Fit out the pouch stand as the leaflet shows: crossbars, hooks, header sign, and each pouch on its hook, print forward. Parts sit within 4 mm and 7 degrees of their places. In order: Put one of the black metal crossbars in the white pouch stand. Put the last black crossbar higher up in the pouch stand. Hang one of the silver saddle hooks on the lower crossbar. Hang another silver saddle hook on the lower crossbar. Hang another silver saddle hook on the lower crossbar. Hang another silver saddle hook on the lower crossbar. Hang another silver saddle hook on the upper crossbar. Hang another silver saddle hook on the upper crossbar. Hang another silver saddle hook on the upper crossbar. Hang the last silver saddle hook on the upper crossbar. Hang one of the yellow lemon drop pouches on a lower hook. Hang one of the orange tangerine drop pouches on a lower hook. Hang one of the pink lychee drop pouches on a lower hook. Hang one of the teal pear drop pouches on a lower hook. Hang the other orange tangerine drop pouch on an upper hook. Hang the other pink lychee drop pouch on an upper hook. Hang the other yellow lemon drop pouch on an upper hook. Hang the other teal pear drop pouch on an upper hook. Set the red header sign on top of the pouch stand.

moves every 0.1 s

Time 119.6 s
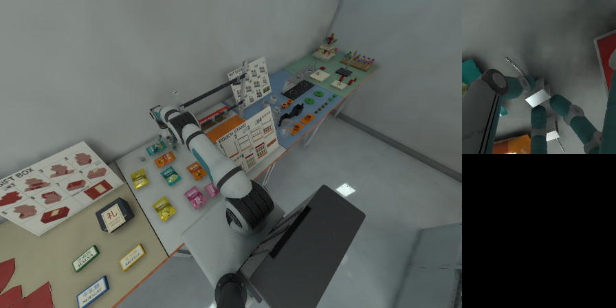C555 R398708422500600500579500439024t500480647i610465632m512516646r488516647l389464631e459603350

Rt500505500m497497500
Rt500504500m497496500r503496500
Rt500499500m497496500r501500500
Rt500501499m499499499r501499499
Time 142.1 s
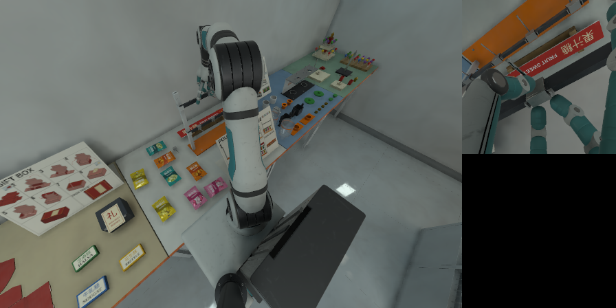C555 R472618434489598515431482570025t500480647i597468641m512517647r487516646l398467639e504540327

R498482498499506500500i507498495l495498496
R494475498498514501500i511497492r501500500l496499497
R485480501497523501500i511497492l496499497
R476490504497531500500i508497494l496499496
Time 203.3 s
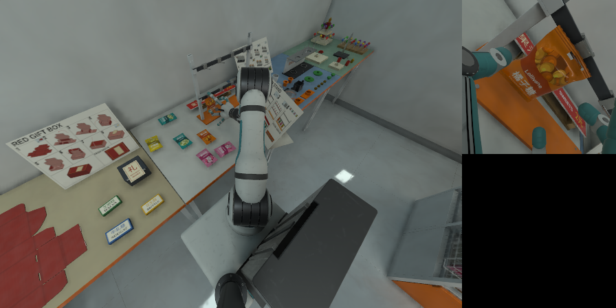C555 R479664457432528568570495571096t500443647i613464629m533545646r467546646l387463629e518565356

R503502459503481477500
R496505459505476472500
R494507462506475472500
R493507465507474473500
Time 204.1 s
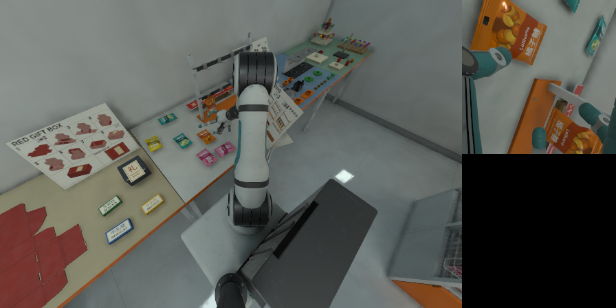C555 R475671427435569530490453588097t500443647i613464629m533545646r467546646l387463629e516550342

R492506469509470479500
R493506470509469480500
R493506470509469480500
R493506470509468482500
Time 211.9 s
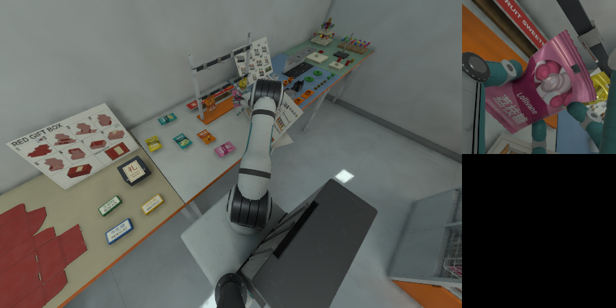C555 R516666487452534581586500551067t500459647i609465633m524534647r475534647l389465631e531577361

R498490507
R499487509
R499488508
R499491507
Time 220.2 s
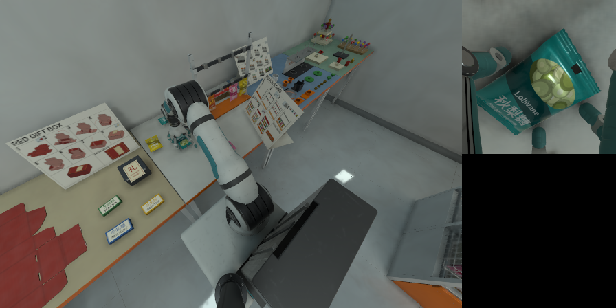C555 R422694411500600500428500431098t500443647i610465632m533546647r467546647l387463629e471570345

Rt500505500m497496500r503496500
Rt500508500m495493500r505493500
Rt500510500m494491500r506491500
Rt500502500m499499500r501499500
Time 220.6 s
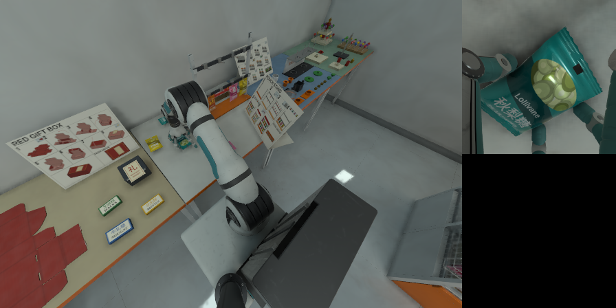C555 R422694411500600500427500431082t500451647i610465632m529540647r471540647l387463629e470571345

Rt500503499i501499498m499498499r502498499l503501503
Rt500503499i500500499m498498499r502498499l505502504
R501494500l505502504
R502488500500501500500i501499499r501498500l504501503
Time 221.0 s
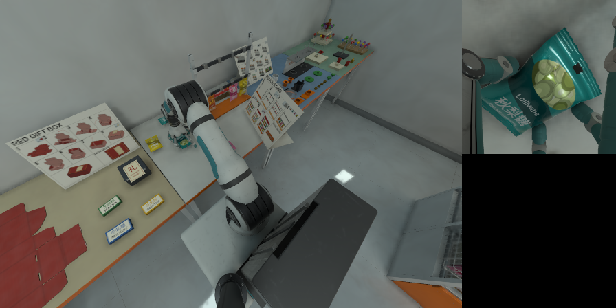C555 R422693411500600500427500431077t500454646i606466635m527538646r473538646l392465633e471570345

R504477501499503501500
R508469504498507503500l502500502
R517470511496517506500t500502500
R527477517492527510500i502500498
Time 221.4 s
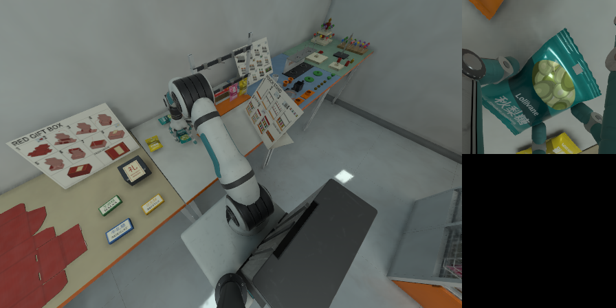C555 R426682414493600496416492446076t500455646i607465635m527538646r473537646l394465635e476564344

R532483521490532513500m499498500
R533488521490533513500r501499500
R533490520490532513500
R533491520490532513500t500502500
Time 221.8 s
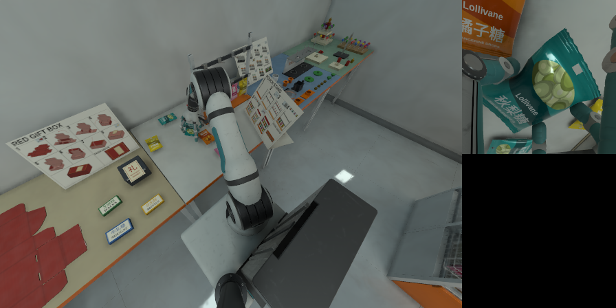C555 R439677423470595490405469494074t500455646i604466636m526537646r473537646l395465635e488562348

R533492520489532513500r501499500
R533493520489532514500
R533494519489531514500m499498500r501498500
R533493519489531514500
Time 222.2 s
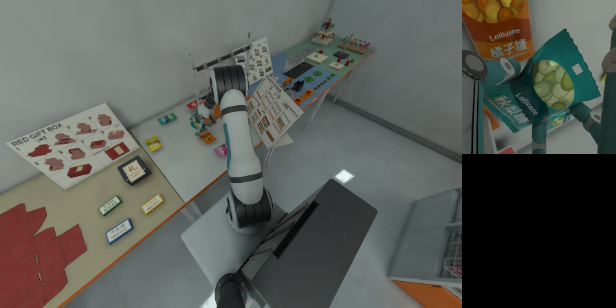C555 R453674432448585495422455543072t500456646i604466637m526536646r474536646l395465635e500562352

R533493519489531515500t500502500
R533493519489531516500
R533494519488530516500
R534493519488529517500t500502500m499498500r501499500
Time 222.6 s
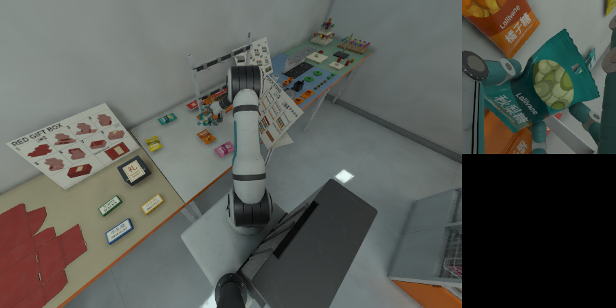C555 R466671441430571509462452579071t500457647i604466637m526536646r474535646l395465635e511563354

R534493519489529517500
R534493519489529518500r501498500
R533493519489529519500
R533493519489528520500l499500499
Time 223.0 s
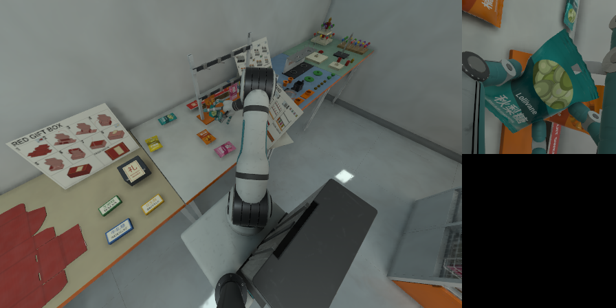C555 R480668450422554531512463592069t500458647i604466637m525535646r475534646l395465635e521565356

R532494519489528520500i505498496
R532494521490528521500l498500498
R532496522491527522500i505498495l498500498
R531498523493526522500l498499498
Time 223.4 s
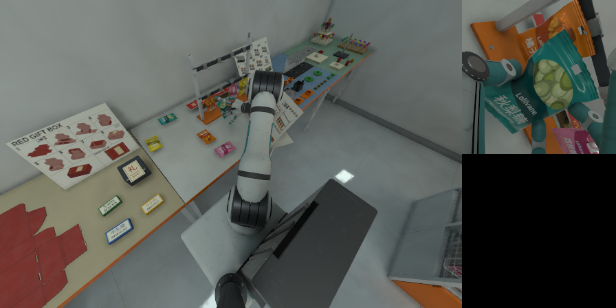C555 R493666459424538553552485584068t500458647i608465633m525535646r475534646l393465634e528568357

R524501525497523518500l498499498
R515504524500518513500i504499497l498499499
R503504518502510507500
R495502510l499500500
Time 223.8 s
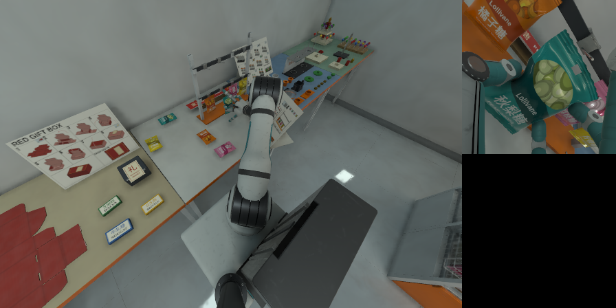C555 R499667471434524571573500568068t500458647i609465633m525535646r475534646l390464632e529574360

R495500504l499500499
hold
R499499499500500500500
hold
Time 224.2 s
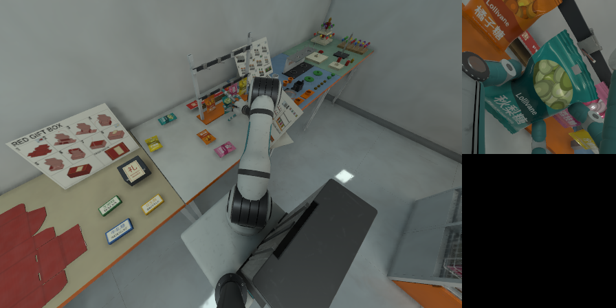C555 R499667472434524571573500568068t500458647i609464632m525535646r475534646l391465633e529575361

R499498499
R498493503
R497488507
R496487508
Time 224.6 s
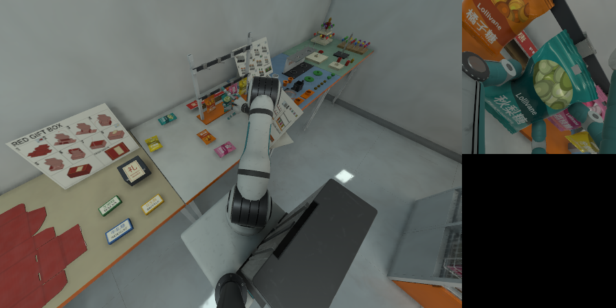C555 R498665474434524571573500568068t500458647i609464632m525535646r475534646l391465633e528575361

R497489507
R498494506
R499498505
R499500504
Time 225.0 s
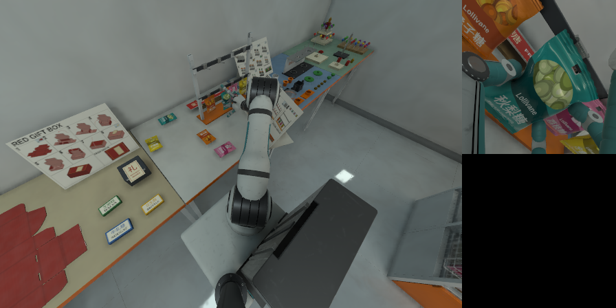C555 R497663477434524571573500568068t500458647i609464632m525535646r475534646l391465633e527575361

R499500503
R499500503
R499500503
R498499503
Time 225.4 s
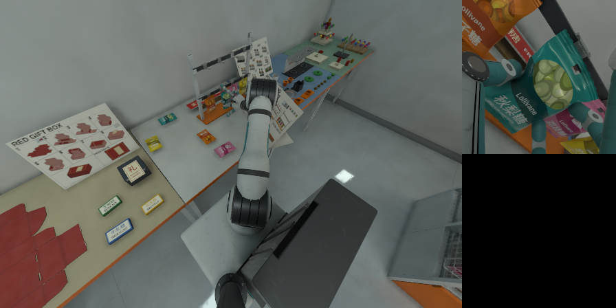C555 R496664479434524571573500568068t500458647i609464632m525535646r475534646l391465633e527577362

R498499503
R497500504
R496500504
R493501504
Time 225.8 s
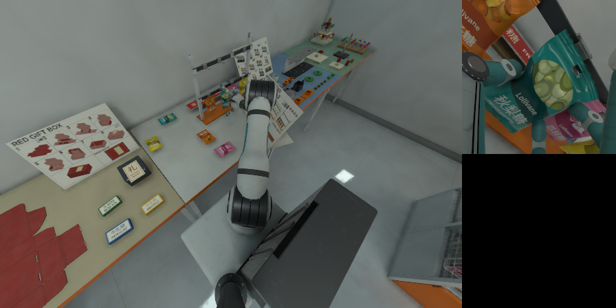C555 R495664481434524571573500568068t500458647i609464632m525535646r475534646l391465633e526578363

R492501505
R492502506
R493501506
R496500504
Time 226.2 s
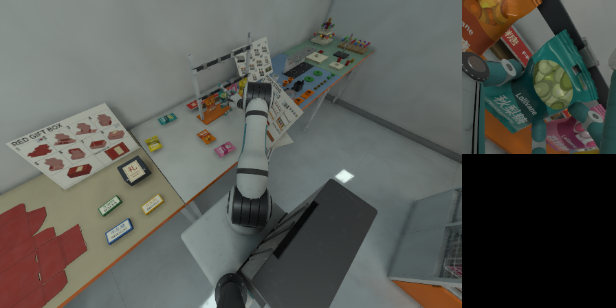C555 R492665484434524571573500568068t500458647i609464632m525535646r475534646l391465633e525581364

hold
hold
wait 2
R499499498
R499498498
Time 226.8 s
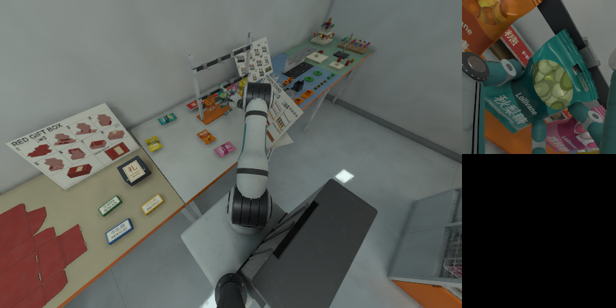C555 R492665484434524571573500568068t500458647i609464632m525535646r475534646l391465633e524581364

hold
hold
hold
R500500498
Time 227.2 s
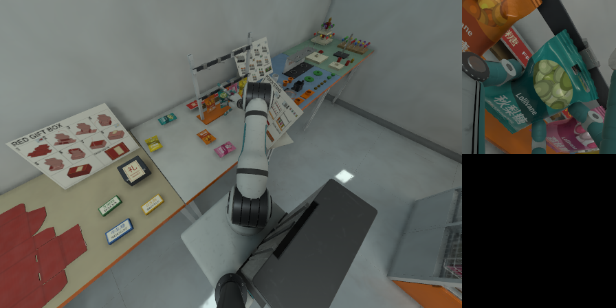C555 R491665484434524571573500568068t500458647i609464632m525535646r475534646l391465633e524581364

R500501498i502499498r500501500l496499496
R500501499t500498500i503499497m501502500r498502500
Rt500492500m505506500r495506500
Rt500489500i504499496m506508500r494509500l498499498
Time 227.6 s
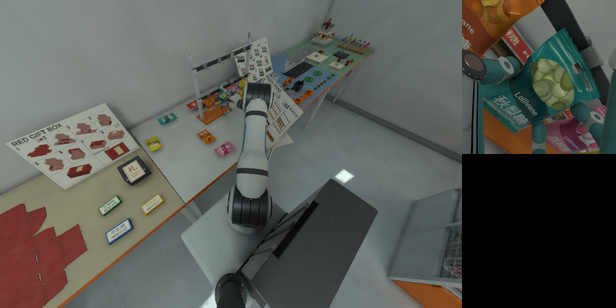C555 R491666484434524571573500568078t500453647i610464632m528538646r472538646l391465633e524582365

Rt500491500m505507500r495507500
hold
Rl496499496
Rm501501500
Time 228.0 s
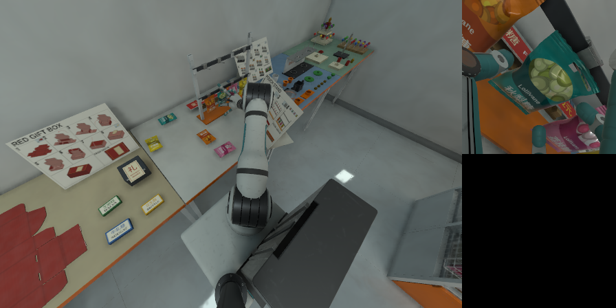C555 R491666484434524571573500568091t500446647i610464632m531543646r469543646l391465633e524582365

R500498498
R503497495l498499498
R507496490t500499500m501501500r499502500
R514494481500499499500t500497500m502503500r498503500
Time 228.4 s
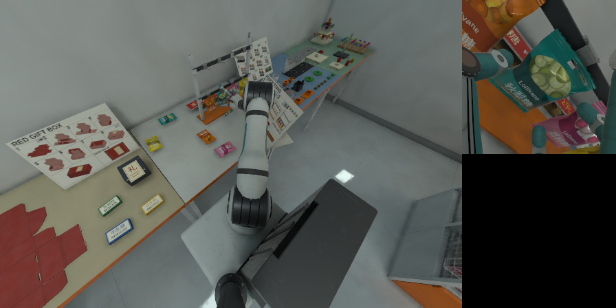C555 R493665482434524571573500568092t500446647i610464631m532544646r468543646l392465633e525580364

R517493472499496496500l496499496
R507497465499488487500
R494503461499480477500
R486505464502476473500l498499498
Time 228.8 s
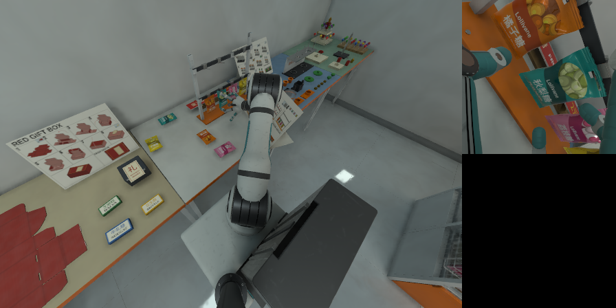C555 R495666466429541557556485581097t500443647i610464631m533546646r467546646l392465633e527571359

R483505470506475472500
R482506475508474473500
R482506477509473475500l496499496
R482506477510472476500
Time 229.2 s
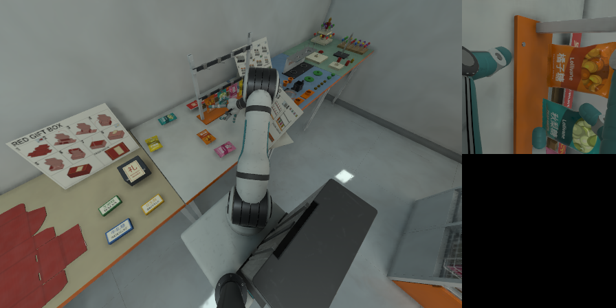C555 R487670455431563536512460591097t500443647i610464631m533546646r467546646l392465633e523565355

R483506477510472477500l497499498
R482506478510471479500
R482506479509470480500l496499496
R483506479509470480500l497499497
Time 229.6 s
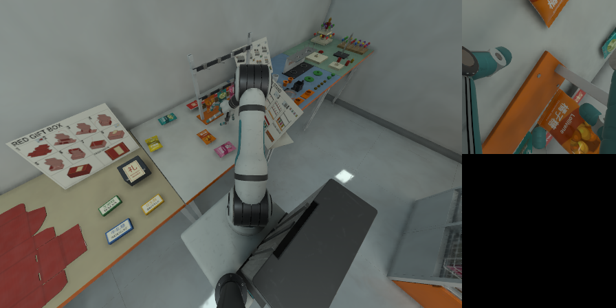C555 R480673446441579519459452578098t500443647i610464631m533546646r467546646l389464631e517562354

R483507479509470481500
R483507479509469482500
R483506479508468483500
R483506479508467484500
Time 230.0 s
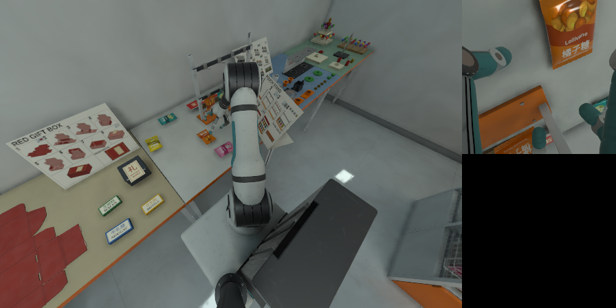C555 R474677437458591506419460542098t500443647i611464631m533546646r467546646l388464629e509560352

R483506480507467484500
R484506481506467485500
R484506482506467486500
R485506483506466487500
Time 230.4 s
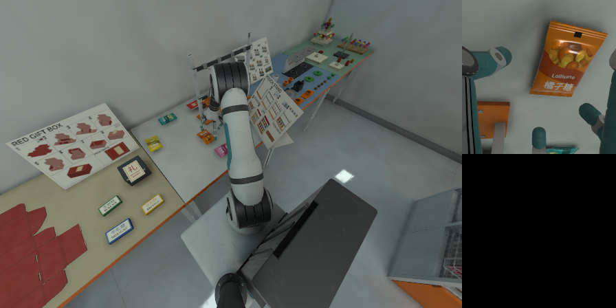C555 R468680430475597500403475499098t500443647i611464631m533546646r467546646l388464629e501559350

R486505484505466487500
R487504485504466488500
R488504487504467489500
R491503490503472491500
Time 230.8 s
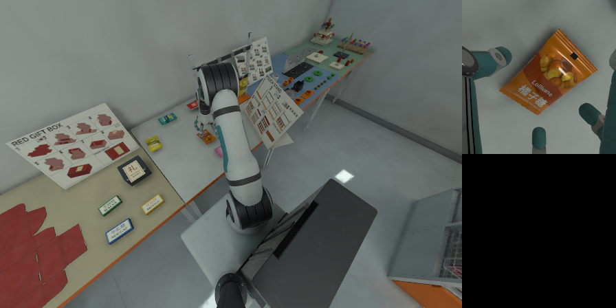C555 R462683424496600499417496445098t500443647i611464631m533546646r467546646l388464629e493559347

R494501493502480494500
R497500496501490497500
hold
hold
R501499500500500500500
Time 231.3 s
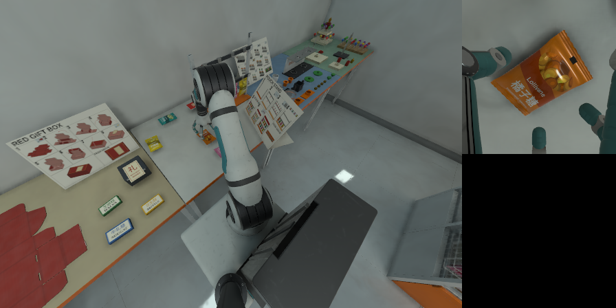C555 R461683422500600500425500434098t500443647i611464631m533546646r467546646l388464629e491559347

R501500500
R499504498
R497509496
R495515495500501500500
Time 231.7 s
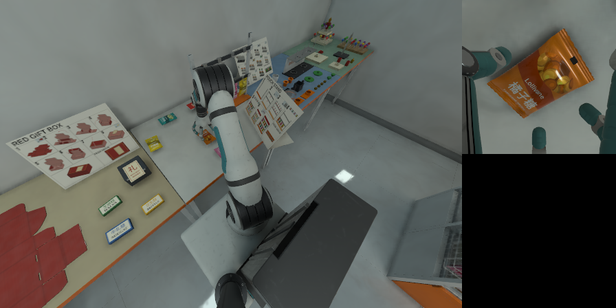C555 R460686422500600500425500434098t500443647i611464631m533546646r467546646l388464629e490559347

R496519495
R498518497
R500514498
R501509499
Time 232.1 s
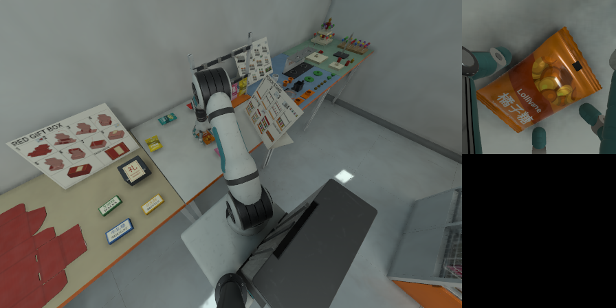C555 R459693421500600500424500435098t500443647i611464631m533546646r467546646l388464629e488563349

R501505500t500502500i502499498m499498500r501498500
R500502500t500505500m497496500r503496500
Rt500508500m495493500r505493500
Rt500510500m494491500r506491500
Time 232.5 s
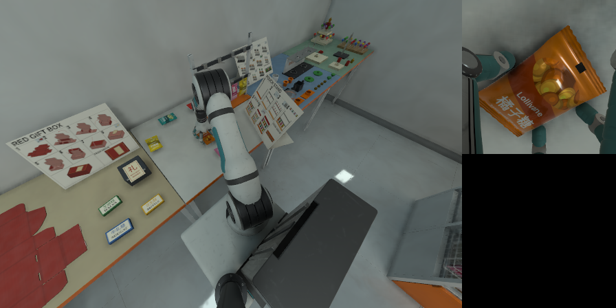C555 R459694421500600500424500435085t500449647i611464631m530541646r470541646l388464629e488564350

R501499499t500502500m499499500r501499500
Rt500503499i500500499m499498500r501498500l502501502
Rt500503499i499500501m499498500r501498500l504501504
R501494499l505502504
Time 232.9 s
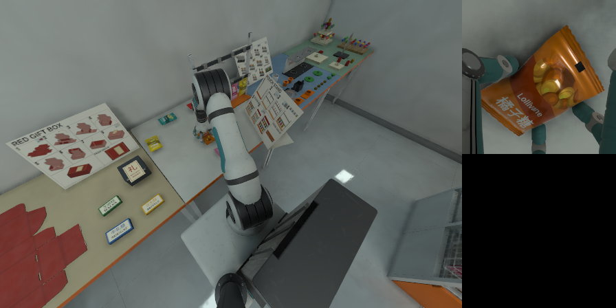C555 R459694421500600500424500435079t500453646i609464633m528539646r472538646l389464631e488564350

R501488499
R502477501500503501500t500502500i500501500r501499500
R505467504500507502500m499499500r501499500l501500501
R513462510499517505500l501500501
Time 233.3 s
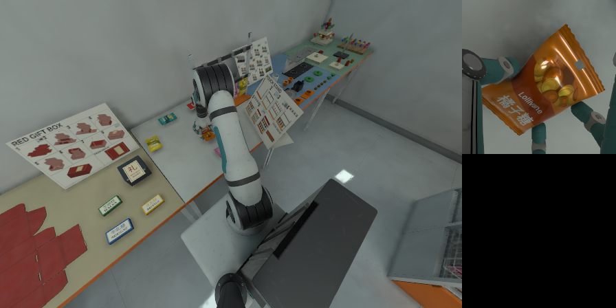C555 R461684422498600500420498441076t500455646i609465633m527538647r473537647l393465634e490559347

R520464517497528509500t500502500i498500501m499498500r501498500
R524468521496533511500i497500502
R524473522496534512500m499498500r501498500
R524475522496534512500t500502500
